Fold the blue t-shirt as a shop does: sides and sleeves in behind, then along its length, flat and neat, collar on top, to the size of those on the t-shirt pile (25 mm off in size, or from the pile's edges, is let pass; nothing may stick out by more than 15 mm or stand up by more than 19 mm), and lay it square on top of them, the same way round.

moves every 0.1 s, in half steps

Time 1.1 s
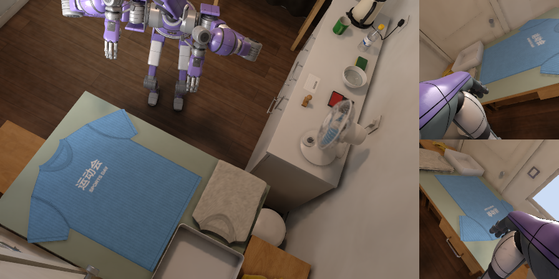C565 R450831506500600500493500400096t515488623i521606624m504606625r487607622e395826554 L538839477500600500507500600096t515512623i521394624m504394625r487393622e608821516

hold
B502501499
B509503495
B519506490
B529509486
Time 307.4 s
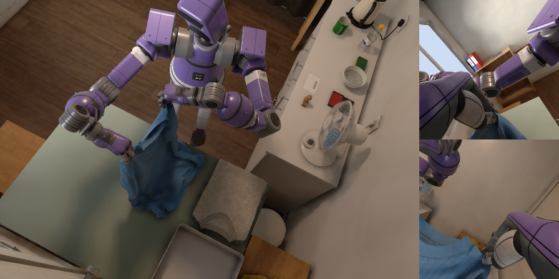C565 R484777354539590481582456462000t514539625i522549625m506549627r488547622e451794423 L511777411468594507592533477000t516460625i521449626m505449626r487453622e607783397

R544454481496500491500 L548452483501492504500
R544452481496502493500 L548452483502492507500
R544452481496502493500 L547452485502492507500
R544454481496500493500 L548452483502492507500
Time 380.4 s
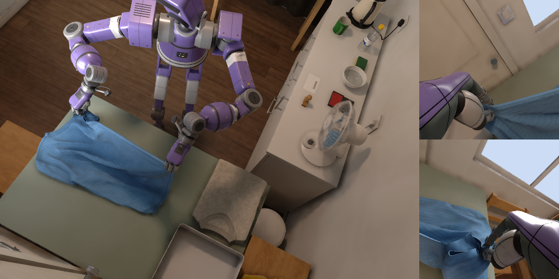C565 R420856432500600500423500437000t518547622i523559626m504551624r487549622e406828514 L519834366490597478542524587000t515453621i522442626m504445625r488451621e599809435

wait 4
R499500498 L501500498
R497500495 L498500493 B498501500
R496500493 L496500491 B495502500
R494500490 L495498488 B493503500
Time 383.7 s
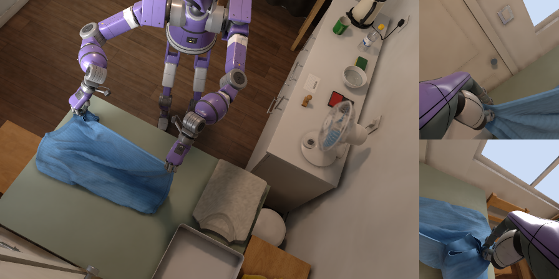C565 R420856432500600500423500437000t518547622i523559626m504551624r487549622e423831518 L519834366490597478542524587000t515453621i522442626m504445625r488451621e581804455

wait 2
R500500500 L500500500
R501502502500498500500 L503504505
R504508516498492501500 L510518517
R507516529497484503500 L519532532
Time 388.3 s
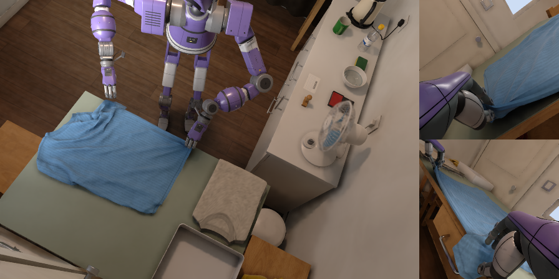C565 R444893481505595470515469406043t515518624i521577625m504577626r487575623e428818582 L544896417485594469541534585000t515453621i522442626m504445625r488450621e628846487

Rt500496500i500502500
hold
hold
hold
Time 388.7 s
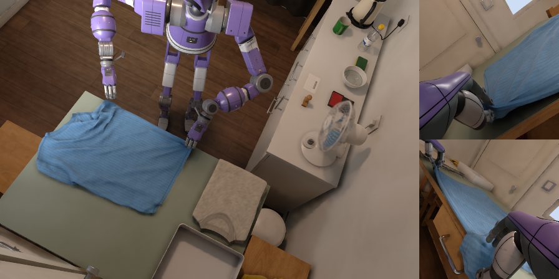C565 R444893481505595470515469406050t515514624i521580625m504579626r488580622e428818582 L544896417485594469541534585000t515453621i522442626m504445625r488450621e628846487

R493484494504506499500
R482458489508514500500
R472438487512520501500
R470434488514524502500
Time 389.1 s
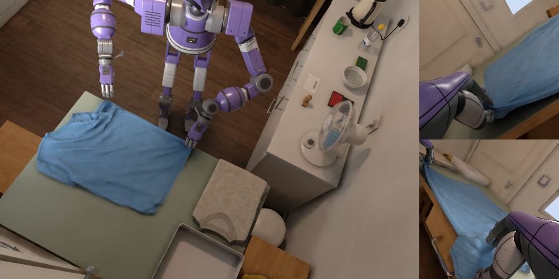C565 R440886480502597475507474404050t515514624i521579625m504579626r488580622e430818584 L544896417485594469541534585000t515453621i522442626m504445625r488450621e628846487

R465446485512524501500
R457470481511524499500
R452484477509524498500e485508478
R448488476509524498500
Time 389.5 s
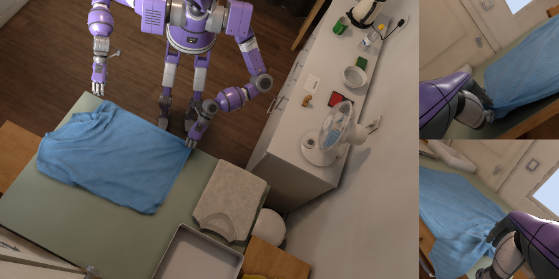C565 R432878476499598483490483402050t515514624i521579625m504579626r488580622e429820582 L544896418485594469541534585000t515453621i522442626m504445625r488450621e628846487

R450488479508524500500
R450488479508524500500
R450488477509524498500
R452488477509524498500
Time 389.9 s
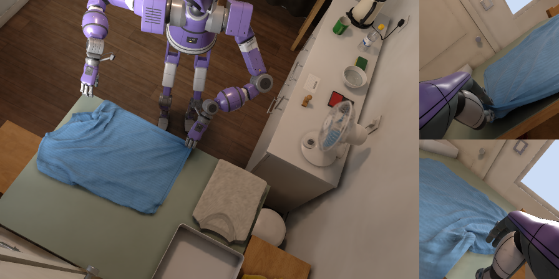C565 R421876472498599489473489404050t515514624i521579625m504579626r488580622e425821575 L544895418485594469541534585000t515453621i522442626m504445625r488450621e628846487

R450486477509524498500
R450486479506524500500
R463490484504518499500
R483496494
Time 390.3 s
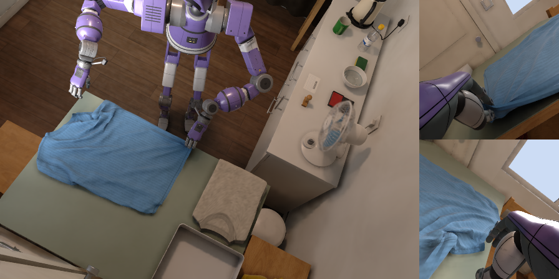C565 R412873468498600494458494409050t515514624i521579625m504579626r488580622e421820568 L544896417485594469541534585000t515453621i522442626m504445625r488450621e628846487

R496500499502502501500
R500500500 L500500500
hold
Rt500502500m500499500r500499500
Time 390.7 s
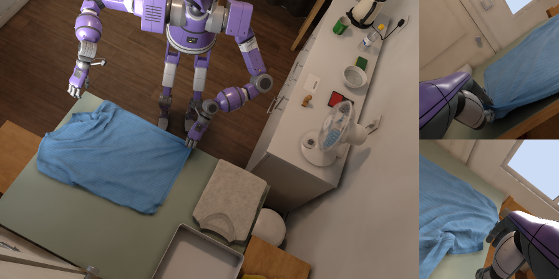C565 R411873468498600496457495410050t515514624i521579625m504579626r488580622e421819567 L544896417485594469541534585000t515453621i522442626m504445625r488450621e628846487

R502508494500508500500t500504500i500499500r500498500
R502518484500522500500t501509499i500496500m500497499r500496500
R502524476501534498500t500501500i500499500m500499500e482494456
R501526473501536498500t501510498i500494499m500496499r500496500
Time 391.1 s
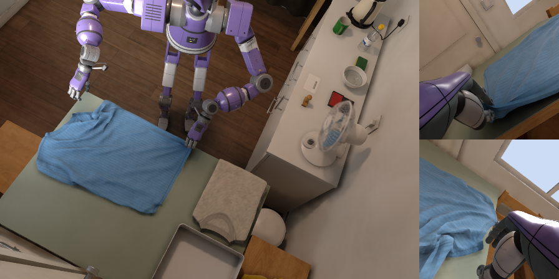C565 R412876465498600496445495417042t516520624i521577625m504577625r488577622e419819562 L544896418485594469541534585000t515453621i522442626m504445625r488450621e628846487

R500526475502536499500t499500500i500498500m500498500
R500524475502536499500t500505500i500496500r500496500
R502524476501534498500t500512498i500493499m500496499
R502522476500530500500t500500501i500497500m500496500e478430416
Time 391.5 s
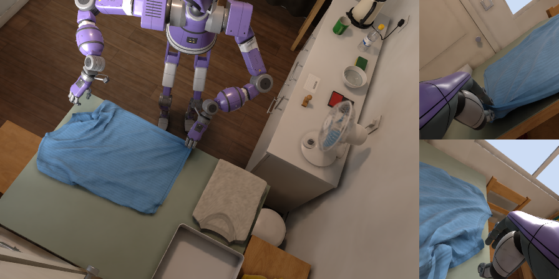C565 R412881460498600498425497434032t515526624i521572625m504574625r488573622e414814549 L544896417485594469541534585000t515453621i522442626m504445625r488450621e628846487

R499520481500530500500t500506499i500495500r500497500e482378388
R494518482500532500500t500495502i500499501m500498501e498352357
R497524481502534499500t500503500i500498500r500496500e520398360
R503526472501536498500t501513497i500493499m500496499 Le501494496
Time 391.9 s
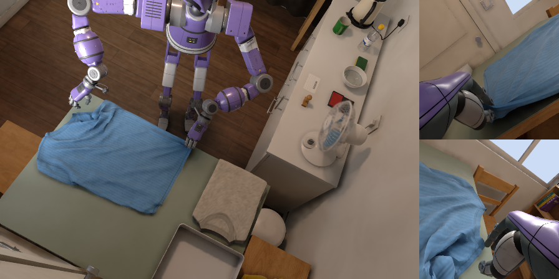C565 R411886456498600499412497452027t515527624i521569625m504571625r488569622e414790523 L544896417485594469541534585000t515453621i522442626m504445625r488450621e628846487

R505528472501536498500t500499500i500498500m500496500
R506532477501528498500t500507498i500495499m500497499
R506542483500522500500t499492502i500502501m500499501
R506542485500518500500
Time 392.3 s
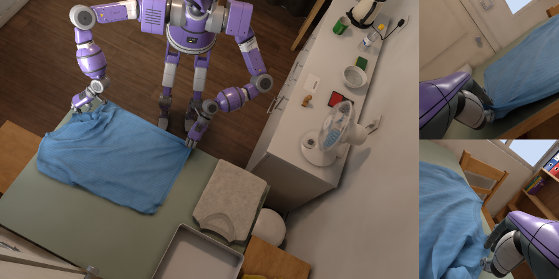C565 R412893451498600500404498472017t515533623i521564625m504567625r488568622e420789505 L544896417485594469541534585000t515453621i522442626m504445625r488450621e628845486

R505542487500514500500
R504536491500508500500
R501524496
R500512500
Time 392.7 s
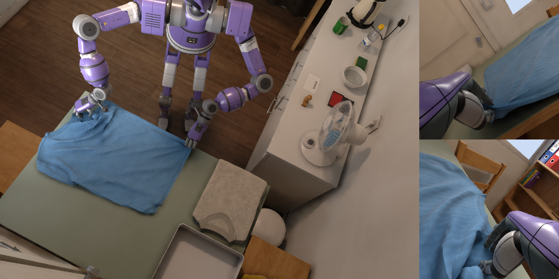C565 R413901449498600500402498478024t515527624i521566626m504567626r488568622e424794498 L544896417485594469541534585000t515453621i522442626m504445625r488450621e628845486

R497506503
R491502510500492500500
R483502518500484500500t500499500
R477502523500478500500
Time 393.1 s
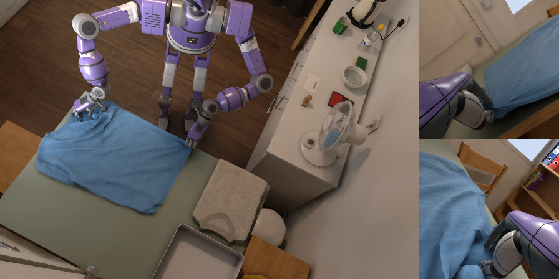C565 R411901450498600500404498473024t516527624i521566626m504567626r488568622e422794501 L544896417485594469541534585000t515453621i522442626m504445625r488450621e628845486

R477502523500478500500
R477502523500478500500i500501500
R477502523500478500500t498500500m500500499
R477502523500478500500
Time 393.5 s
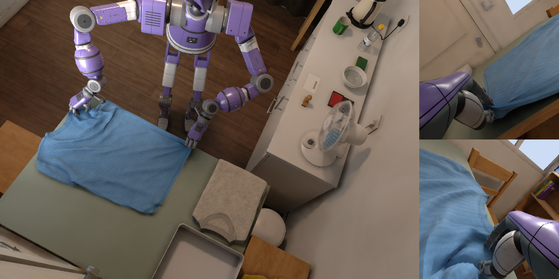C565 R407901455499600499409499458025t516527624i521567625m504567625r488568622e418793510 L544896417485594469541534585000t515453621i522442626m504445625r488450621e628845487

R479502524500478500500
R479502524500478500500
R477502523499478502500t498500500m500500501
R477502523499480502500
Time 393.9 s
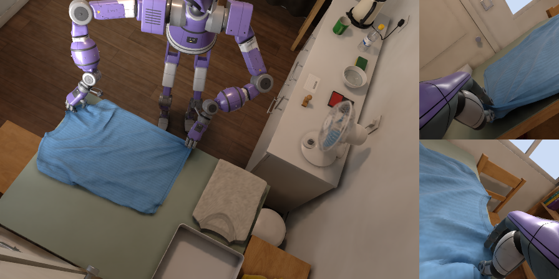C565 R403901459499600499417498444025t516527624i521567626m504567625r488568622e415794520 L544896417485594469541534585000t515453621i522442626m504445625r488450621e628845487

R480502522500480500500
R486502513500488500500t497500500
hold
hold
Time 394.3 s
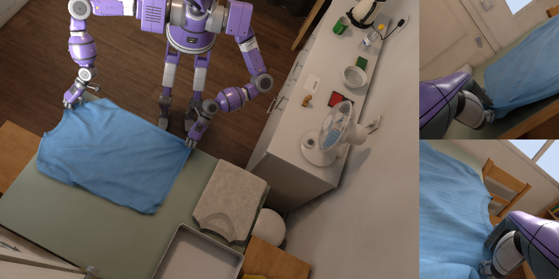C565 R400901462499600499422498437025t515527624i521567626m504566625r488568622e413796526 L544896418485594469541534585000t515453621i522442626m504445625r488450621e628845487

R499502502m500501500
hold
hold
hold
R497484503500496500500t498498500m500501500r500501500e493516544
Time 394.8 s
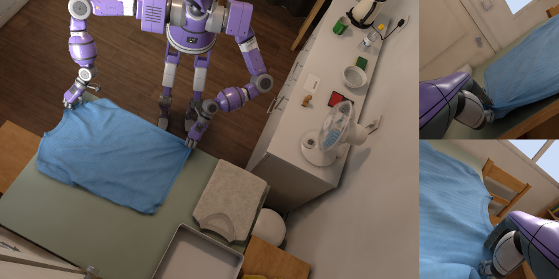C565 R400901462499600499423498437025t515527624i521567626m504567625r488568622e413796527 L544896417485594469541534585000t515453621i522442626m504445625r488450621e628845486

R502466501500492500500t498495500i500503500m500505500r500504500e494564604
R506454502500490500500t500494500i500505500m500505500r500505500e505594623
R502448507500488500500t501494500i500507500m500506500r500506500e514580605
R508452508500482500500t502496500
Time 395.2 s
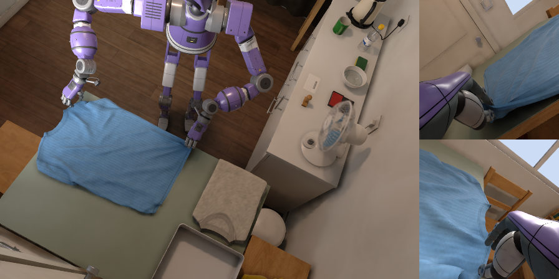C565 R401891463499600498428498431037t514521624i521573626m504573625r488573622e414810548 L544895418485594469541534585000t515453621i522442626m504445625r488450621e628845486

R524470519499474502500
R538480522498468501500
R541486525498466501500
R542486523498466501500
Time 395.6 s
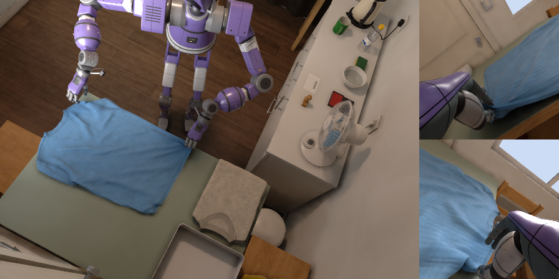C565 R408887468498600497445497416040t515520624i521575626m504574625r488575622e417815560 L544895418485594469541534585000t515453621i522442626m504445625r488450621e628845486

R543486524498468501500
R543486524498468501500
R543486524498466499500
R532488519500474500500
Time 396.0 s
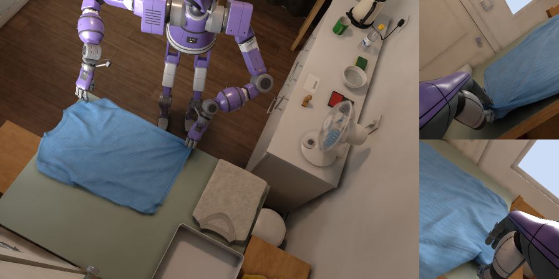C565 R417883473498600495467495406040t515519624i521575626m504574625r488575622e420815569 L544896417485594469541534585000t515453621i522442626m504445625r488450621e628845486

R516494508500488500500
R504500501500496500500
hold
hold
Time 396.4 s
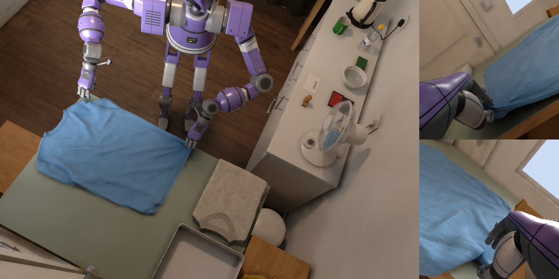C565 R418883473498600495470495405040t515519624i521575626m504574625r488575622e420814570 L544896417485594469541534585000t515453621i522442626m504445625r488450621e628845486

R521518491502508499500
R542534480505516497500e488518460
R551542472504520499500e482518442
R546540473502518499500
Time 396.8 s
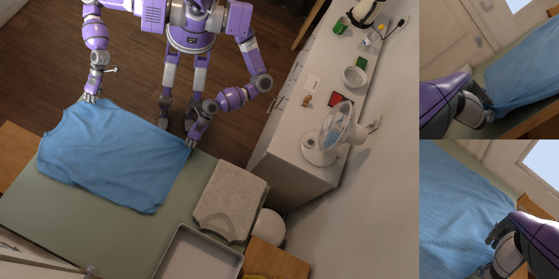C565 R426890469499600498460498408040t515519624i521575626m504574625r488575622e418816563 L544896417485594469541534585000t515453621i522442626m504445625r488450621e628845486

R531538483502512499500
R517536492
R507536498
R504534499
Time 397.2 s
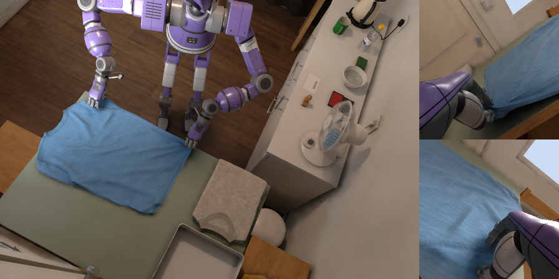C565 R430898467499600499456499410040t515519624i521575626m504574625r488575622e417818556 L544896417485594469541534585000t515453621i522442626m504445625r488450621e628845486

R502528499
R502522501
R500514500
hold
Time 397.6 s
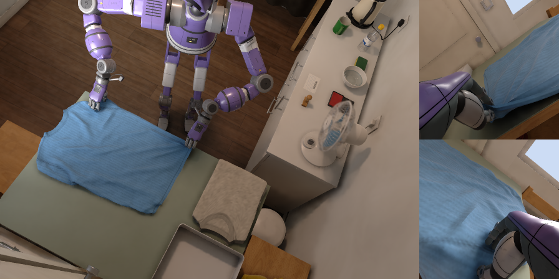C565 R430901467499600498457498410040t515519624i521575626m504574625r488575622e417821554 L544895418485594469541534585000t515453621i522442626m504445625r488450621e628845486

R499508502
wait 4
Rt500504500i500497500m500498500r500497500
Rt500506500i500494500m500496500r500494500
hold
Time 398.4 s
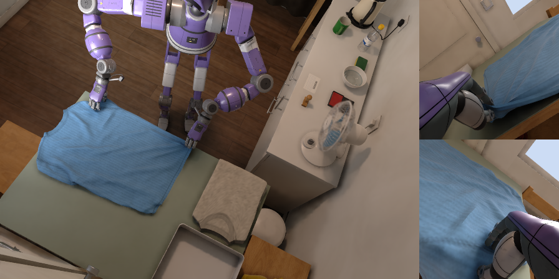C565 R430901467499600499457499410037t515519625i521571626m504572625r488571622e417821554 L544896418485594469541534585000t515453621i522442626m504445625r488450621e628846486

Rt500502500i500494500m500496500r500494500
Rt501501500i500494500m500496500r500494500
Ri500494500m500496501r500494500
Ri500494500m500496501r500494500
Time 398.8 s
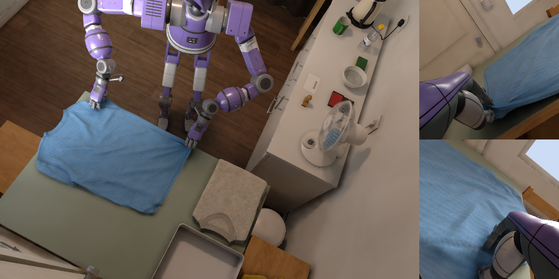C565 R430901467499600499457499410033t514519625i521565626m504568625r488564622e417821554 L544896418485594469541534585000t515453621i522442626m504445625r488450621e628846486

Ri500493500m500495500r500494500
Ri500493500m500494500r500494500
Ri500492500m500494500r500494499
Ri500492499m500495500r500494499
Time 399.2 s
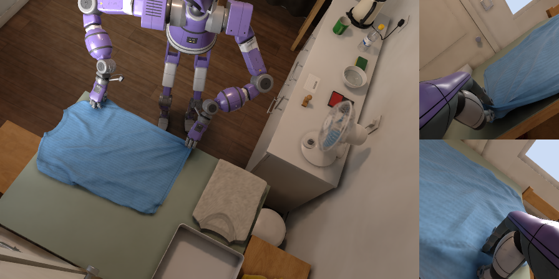C565 R430901467499600498457498410027t515518625i521558627m504563626r488557622e417821554 L544896418485594469541534585000t515453621i522442626m504445625r488450621e628846486

Ri500491499m500494500r500494500
Ri500491499m500494500
Ri500492499m500495500r500495500
Ri500494498m500494500r500494500
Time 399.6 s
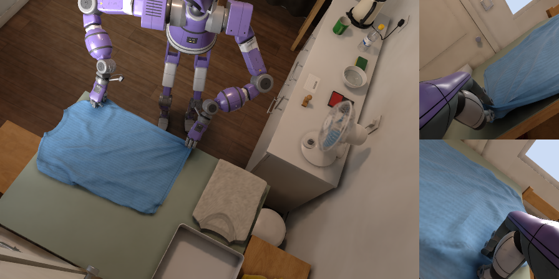C565 R430901467499600498457498410019t515519625i521549625m504557626r488551622e417821554 L544896418485594469541534585000t515453621i522442626m504445625r488450621e628846486

Rm500494500
Rm500494500
Rt500507499i500501500m500499499
Rt501521497i499494498m501496498
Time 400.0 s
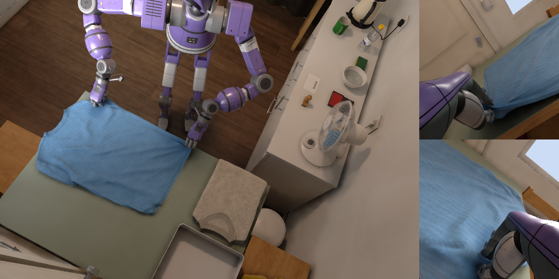C565 R430901467499600499457498410016t515520625i521548624m504553625r488547622e417821554 L544896417485594469541534585000t515453621i522442626m504445625r488450621e628846486

Rt503533491i498487494m501493496
Rt504539485i497482490m501490495
Rt504533486i497482490m500491496
hold
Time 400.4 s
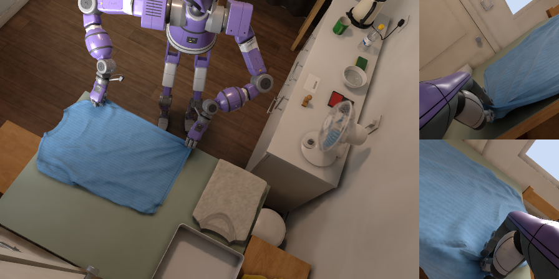C565 R430901467499600499457499410001t515531623i521546624m504549623r488547622e417821554 L544895418485594469541534585000t515453621i522442626m504445625r488450621e628846486

Rm501491496
Rt504534485m502490496
hold
hold
